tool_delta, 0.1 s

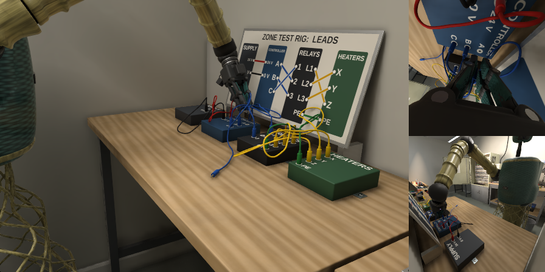R 142 264 1216, 29 80 -53, 88 0 48, 10. Base. Camera 1230, 0 30 95, 100 0 0

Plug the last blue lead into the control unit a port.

R507499509500500500490 B500500500
